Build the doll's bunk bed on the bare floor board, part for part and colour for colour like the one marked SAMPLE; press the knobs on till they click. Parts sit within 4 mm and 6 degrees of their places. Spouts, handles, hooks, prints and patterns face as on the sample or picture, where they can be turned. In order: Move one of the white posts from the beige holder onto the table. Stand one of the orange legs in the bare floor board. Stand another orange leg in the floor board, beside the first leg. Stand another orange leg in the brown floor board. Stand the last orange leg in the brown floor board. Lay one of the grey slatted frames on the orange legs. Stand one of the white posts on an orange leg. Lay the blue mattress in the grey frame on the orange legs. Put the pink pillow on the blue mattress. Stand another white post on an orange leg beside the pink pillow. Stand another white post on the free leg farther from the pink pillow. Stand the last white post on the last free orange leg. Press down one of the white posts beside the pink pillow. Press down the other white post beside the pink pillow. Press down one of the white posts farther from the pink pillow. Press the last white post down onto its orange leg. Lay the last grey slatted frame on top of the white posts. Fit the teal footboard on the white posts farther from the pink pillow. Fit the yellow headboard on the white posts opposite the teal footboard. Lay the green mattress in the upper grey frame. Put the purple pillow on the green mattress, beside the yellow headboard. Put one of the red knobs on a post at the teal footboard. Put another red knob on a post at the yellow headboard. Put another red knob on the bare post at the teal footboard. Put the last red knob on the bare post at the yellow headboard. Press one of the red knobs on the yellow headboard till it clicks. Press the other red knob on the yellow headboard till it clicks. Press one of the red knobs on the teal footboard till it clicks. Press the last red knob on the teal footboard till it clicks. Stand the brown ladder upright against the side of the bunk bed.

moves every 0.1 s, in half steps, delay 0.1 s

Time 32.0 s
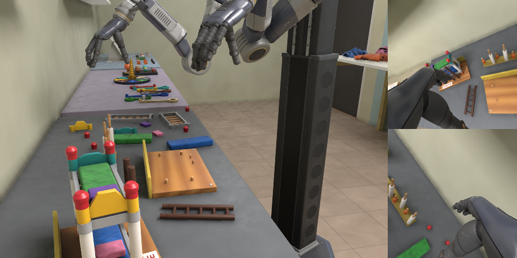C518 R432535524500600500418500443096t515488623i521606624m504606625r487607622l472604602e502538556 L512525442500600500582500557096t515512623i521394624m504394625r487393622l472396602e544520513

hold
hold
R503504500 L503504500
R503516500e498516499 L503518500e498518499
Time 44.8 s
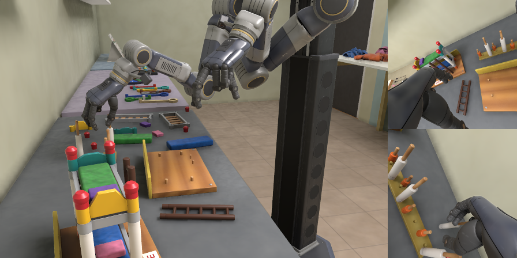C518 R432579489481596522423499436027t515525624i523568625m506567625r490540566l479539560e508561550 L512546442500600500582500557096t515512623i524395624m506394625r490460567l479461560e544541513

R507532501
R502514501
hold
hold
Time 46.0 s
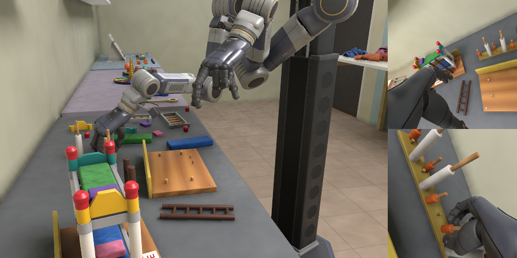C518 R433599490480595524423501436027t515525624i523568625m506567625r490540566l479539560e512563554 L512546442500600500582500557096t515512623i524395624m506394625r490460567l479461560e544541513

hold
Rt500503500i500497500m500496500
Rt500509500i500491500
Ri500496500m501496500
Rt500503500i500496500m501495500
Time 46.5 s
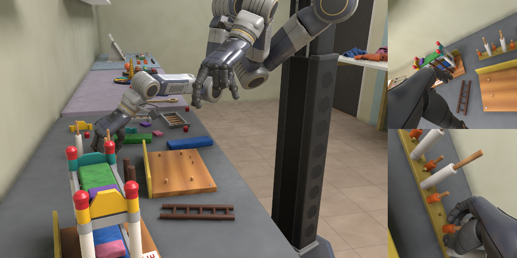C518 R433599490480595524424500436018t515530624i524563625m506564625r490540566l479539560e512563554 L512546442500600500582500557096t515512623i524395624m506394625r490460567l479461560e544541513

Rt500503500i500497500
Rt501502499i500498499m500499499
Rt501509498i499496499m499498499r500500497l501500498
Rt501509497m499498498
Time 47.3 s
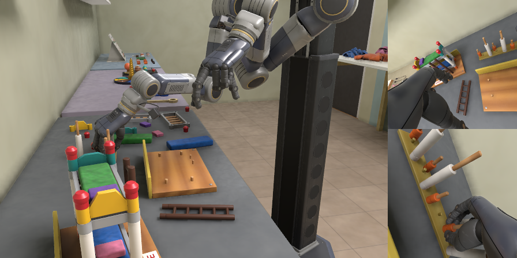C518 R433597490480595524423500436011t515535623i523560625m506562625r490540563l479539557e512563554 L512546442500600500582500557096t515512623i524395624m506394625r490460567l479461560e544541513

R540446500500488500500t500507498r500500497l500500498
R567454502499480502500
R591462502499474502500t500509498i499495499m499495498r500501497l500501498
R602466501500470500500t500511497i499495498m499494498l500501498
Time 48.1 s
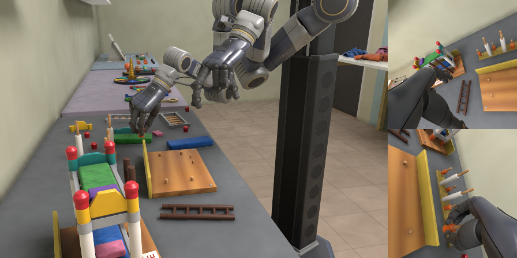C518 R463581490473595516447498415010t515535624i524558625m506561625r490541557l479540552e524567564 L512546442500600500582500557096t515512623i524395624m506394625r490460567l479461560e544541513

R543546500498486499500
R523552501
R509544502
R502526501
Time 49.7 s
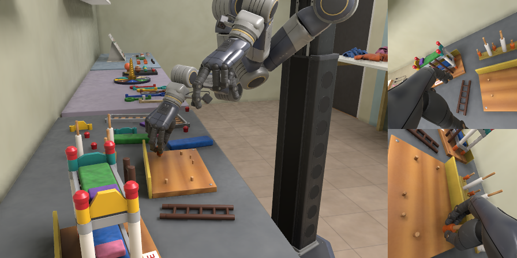C518 R473596490481598508456499410010t515535624i524558625m506561625r490542556l478541551e533567572 L512546442500600500582500557096t515512623i524395624m506394625r490460567l479461560e544541513

R502508501
hold
hold
Rt500506498i499497499m500497499 L502482501
R502500501t500499500i500499500m500499500 L502464501
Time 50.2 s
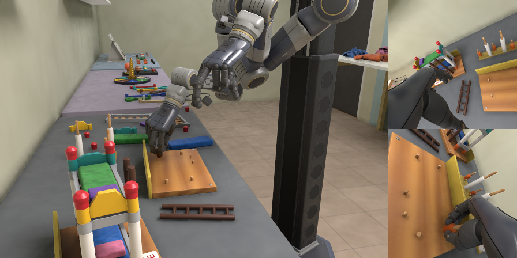C518 R473597490481598508456499410010t515535624i524558625m506561625r490542556l478541551e534567572 L512545442500600500582500557096t515512623i524395624m506394625r490460567l479461560e543540513

Rt500498500i500502500m500502500 L502456501
Rt500497500i500503500m500503500 L502460501
Rt500497500i500504500m500504500 L502474501
Rt500496500i500506500m500505500r500499502l500499502 L503490500
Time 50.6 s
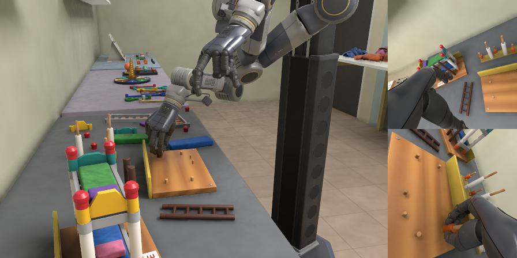C518 R473598490482598508456499410015t515532624i524560625m506564625r490542556l478541551e534567572 L512537442500600500582500557096t515512623i524395624m506394625r490460567l479461560e537535511

Rt500496500i500505500m500502500l500499504
R501494498r500499506l500499503
R503480500l501499505
R502460501l501499504
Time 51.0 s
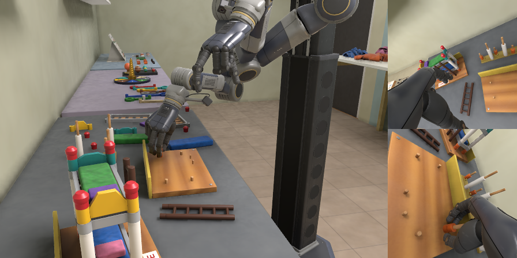C518 R473597490482598508456499410023t514528624i524566625m506566625r490541560l478540555e533567572 L512537442500600500582500557096t515512623i524395624m506394625r490460567l479461560e537535511

R500436506497502497500r500500502l501499504
R495416515497504495500r500500502
R488416535495510488500r500500502
R482426551493518481500r500500502
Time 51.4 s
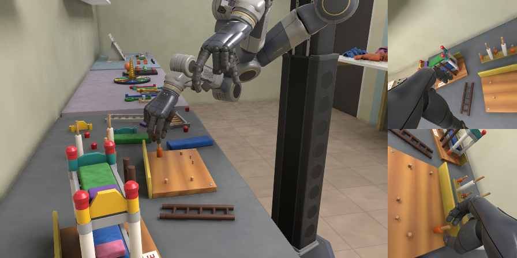C518 R472582492484599506454498411023t514528624i524566625m506566625r490540564l479539559e529567568 L512537442500600500582500557096t515512623i524395624m506394625r490460567l479461560e537535511

R482446551490518481500r500500502
R485464545492516485500
R489490531496510489500
R495510515498506493500
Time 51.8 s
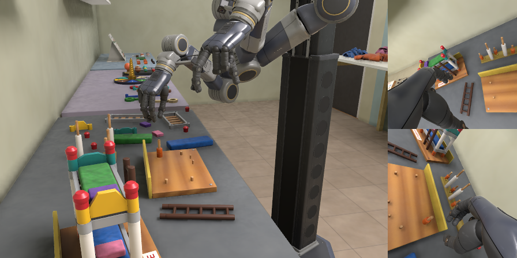C518 R469572502498600501443499418023t514528624i524566625m506566625r490540566l479539559e527567567 L512537442500600500582500557096t515512623i524395624m506394625r490460567l479461560e537535511

R500512506
hold
hold
hold
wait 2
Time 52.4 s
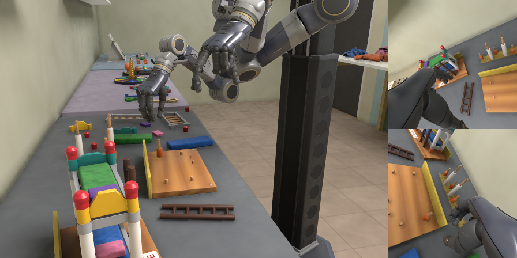C518 R468574504500600500442500419023t514528624i524566625m506566625r490540566l479539559e528567567 L512537442500600500582500557096t515512623i524395624m506394625r490460567l479461560e537535511

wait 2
L502498501
L491492498497502503500
L472484492493506505500
L454476486491508508500e492500482
L434466485487512512500e491506471
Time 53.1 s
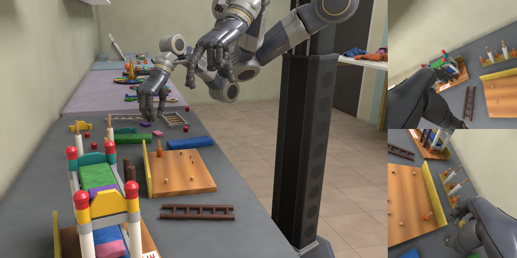C518 R468574504500600500442500419023t514528624i524566625m506566625r490540566l479539559e528567567 L506533440497600496584505554096t515512623i524395624m506394625r490460567l479461560e536535509

L417458486483516514500e490508462
L401452489481518516500e490506457
L390450495481522516500e489506451
R502500501 L383452504481526516500e490506444
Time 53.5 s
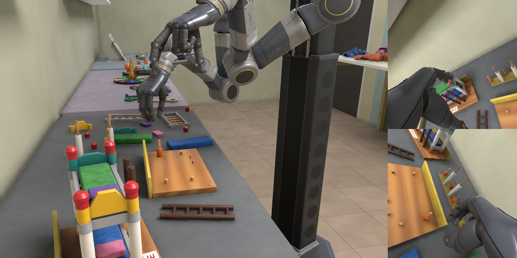C518 R468574504500600500442500419023t514528624i524566625m506566625r490540566l479539559e528567567 L484523437486598484589520540096t515512623i524395624m506394625r490460567l479461560e533536500

L378462513483526514500e493508438
L377480523487526512500e497510434
L383502528491528508500e501510432
L393526529495526503500e503508429
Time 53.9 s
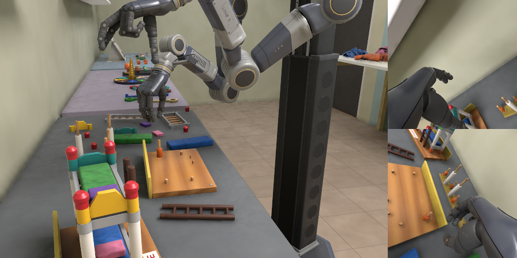C518 R468574504500600500442500419023t514528624i524566625m506566625r490540566l479539559e528567568 L457519441475594478594529519096t515512623i524395624m506394625r490460567l479461560e532537486

L405550527500522497500e509508428
L422576520504518493500e512506428
L440596509509512489500e516506432
L459612496512506486500e519506435
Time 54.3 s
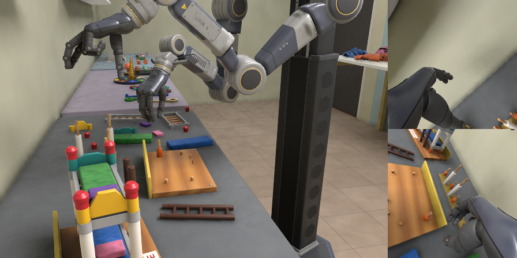C518 R468574504500600500442500419023t514528624i524566625m506566625r490540566l479539559e528567568 L439535445479596483597523507096t515512623i524395624m506394625r490460567l479461560e534538471

L478618483513502485500e521504439
L495618472516496485500e522504445
L506612466516492485500e521502452
L516602463513490485500e520500459
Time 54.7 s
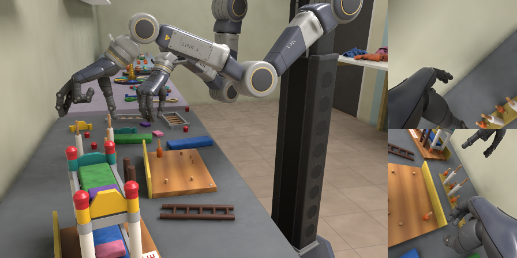C518 R468574504500600500442500419023t514528624i524566625m506566625r490540566l479539559e528567568 L437560440492599493599509511096t515512623i524395624m506394625r490460567l479461560e538538459

L520584465510490488500e518500468
L521566470509490492500e514500475
L517546478505492494500e510500482
L512524486503496497500e504498490
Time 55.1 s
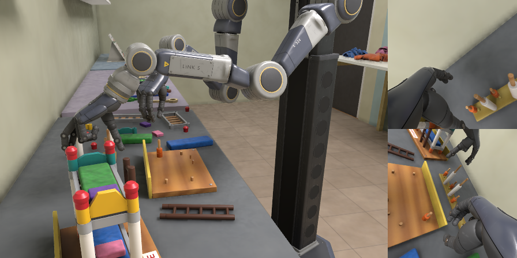C518 R468574504500600500442500419023t514528624i524566625m506566625r490540566l479539559e528567568 L441576434499600499598501518096t515512623i524395624m506394625r490460567l479461560e542538453

hold
hold
L503498503500500500500
hold
R502498501 L502500501t500496501i500507501m500504500
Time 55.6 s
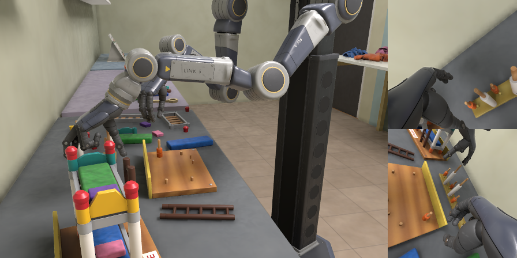C518 R468574504500600500442500419023t514528624i524566625m506566625r490540566l479539559e529567568 L441577433500600500598500519096t515512623i524395624m506394625r490460567l479461560e542539453

R495492509500502500500 L502514501t500488501i500515501m500512500
R487484521499504502500 L502530501t500489501i500514501m500512500
R477472536500508500500 L502538501t500487500i500511500m500512500
R468462546500512500500 L502534501t500488500i500511500m500512500
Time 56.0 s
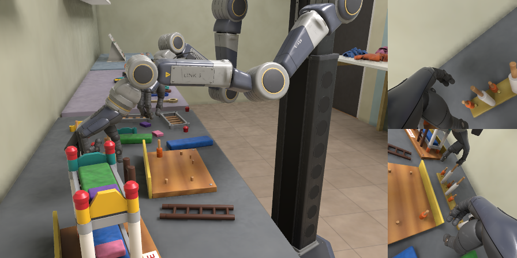C518 R465571508500600500439500421023t514528624i524566625m506566625r490540566l479539559e527567567 L441582433500600500598500519077t515500624i524410626m506406625r490460567l479461560e542539454

R463456552500514500500 L502522501t500487500i500511500m500512500
R465460552500514500500 Lt500486500i500511500m500512500
R473468540500510500500 Lt500488500i500512500m500512500
R482478527500506500500 Lt500490500i500512500m500512500
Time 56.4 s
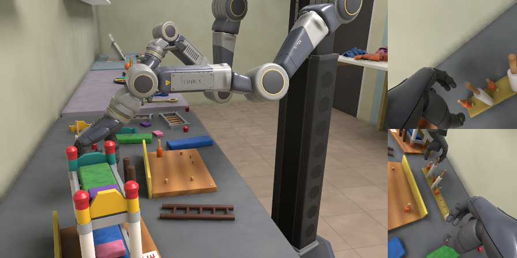C518 R458563518500600500432500427023t514528624i524566625m506566625r490540566l479539559e521566564 L441585433500600500598500519047t515484624i524424626m506421625r490460567l479461560e543540454

R494490513500504500500 Lt500491500i500506500m500511500
Lt500496500i500504500m500505500
R503498500 Lt500497500m500504500
Lt500501500i500502500m500501500
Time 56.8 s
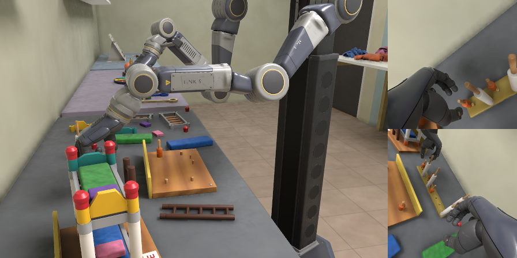C518 R457561520500600500430500428023t514528624i524566625m506566625r490540566l479539559e520566563 L441585433500600500598500519031t515477624i524431626m506431625r490460567l479461560e543540454

L504500501t501490498i499506498m500506498r500499498l500500499
R500500500 L504516501t500496499i500502499m500502499r500500499l500499500
L502532501t501488497i499505498m500506498r500500498l500499498
L502546501t499503501i500497501m500497501r500500501l500500501
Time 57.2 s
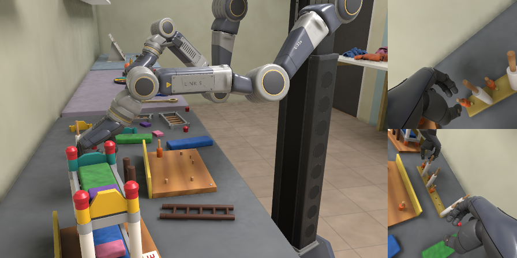C518 R456562520500600500431500428023t514528624i524566625m506566625r490540566l479539559e520566563 L441589433500600500598500519021t516470623i523435624m506435624r491460565l479461559e543540455

L502550501
L503542503
L502528501
L503514500
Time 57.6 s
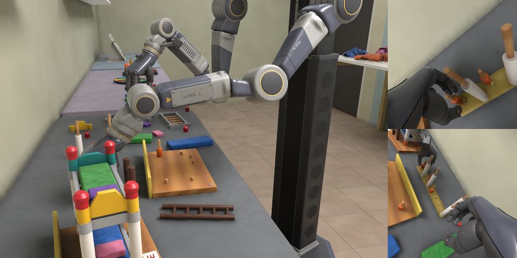C518 R456562520500600500431500428023t514528624i524566625m506566625r490540566l479539559e520566563 L441598433500600500598500519027t515474624i523433625m506432625r490460566l478461560e542541456

hold
hold
Lt500495500i500504500m500504500
Li500505500
Lt500495500m500505500
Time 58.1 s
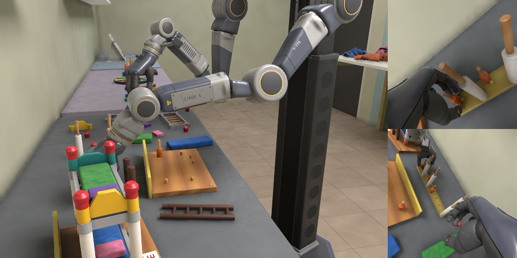C518 R456562520500600500431500428023t514528624i524566625m506566625r490540566l479539559e520566563 L441599433500600500598500519024t515472624i523434625m506434625r490460566l478461560e542541456

Lt500496500i500505500m500505500
Lt500496500i500504500m500505500
Lt500499500i500501500m501500500
Lt501494498i500503499m500502499r500500499l501500498
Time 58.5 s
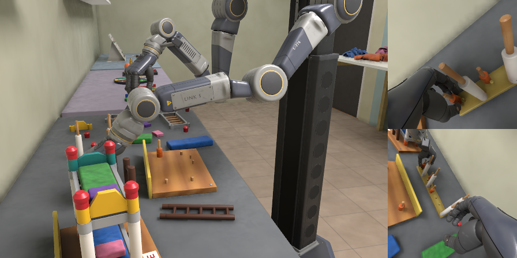C518 R456562520500600500431500428023t514528624i524566625m506566625r490540566l479539559e520566563 L441599433500600500598500519014t515468625i523439626m506439625r490460566l478461560e542541456

Lt501490497i499504498m500503498r500500497l501500497
Lt500495498i500503499m500502499
Lt500495499i499503499m500503499r500500497l501500497
Lt501494498i500504499r500500497
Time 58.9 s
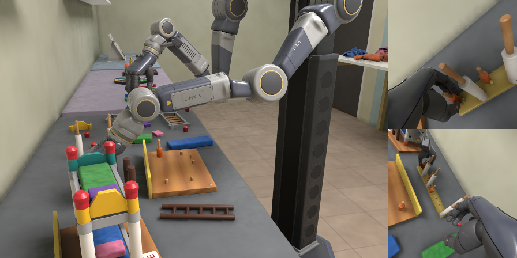C518 R456562520500600500431500428023t514528624i524566625m506566625r490540566l479539559e520566563 L441599433500600500598500519012t515466624i523440625m506439625r491460564l479461558e542541456

Lt501492498l500500498
Li499505499m500504499r499500497l500500498
Lr499500497l500500498
Ll500499498
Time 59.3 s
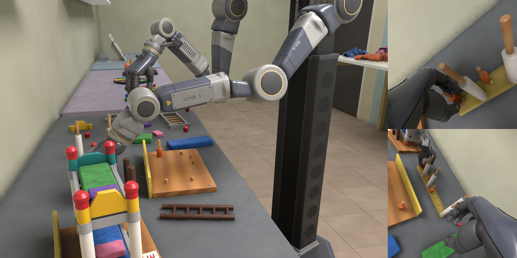C518 R456562520500600500431500428023t514528624i524566625m506566625r490540566l479539559e520566563 L441599433500600500598500519011t515466624i524440625m506439625r490460560l479461555e542541456

Lm500504498r500499497l500499498
L502496501
L502480501
L502460501r500499499l500499499
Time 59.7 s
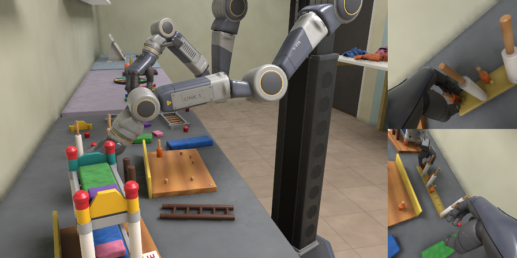C518 R456562520500600500431500428023t514528624i524566625m506566625r490540566l479539559e520566563 L441599433500600500598500519011t515466624i523440625m506440625r490459558l479460553e542541456

L506436502
L509414508
L514400515500502500500t501491497r500499499l500499499
L520398523t501489497i499506498m500505498
